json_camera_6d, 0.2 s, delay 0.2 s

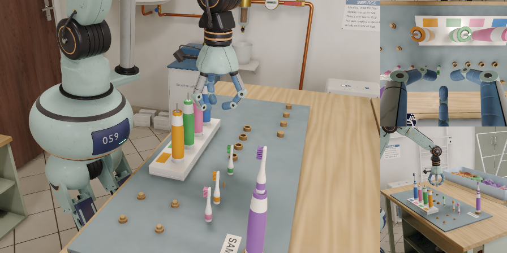R 59 -44 823, -1 90 44, 77 -28 58, 29, tips 0 -23 133, 20 11 133, -20 11 133. Base. Camera 486, 0 -90 -43
{"arm": {"position": [0.059, -0.044, 0.823], "rotation": [-0.644, -0.342, 0.685, 0.765, -0.281, 0.579], "gripper": 0.029, "thumb": [0.000, -0.023, 0.133], "index": [0.020, 0.011, 0.133], "middle": [-0.020, 0.011, 0.133]}, "base": [0.000, 0.000, 0.000]}

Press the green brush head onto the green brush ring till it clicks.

{"arm": {"position": [0.097, 0.028, 0.822], "rotation": [-0.644, -0.331, 0.690, 0.765, -0.282, 0.578], "gripper": 0.029, "thumb": [0.000, -0.023, 0.133], "index": [0.020, 0.011, 0.133], "middle": [-0.020, 0.011, 0.133]}, "base": [0.000, 0.000, 0.000]}
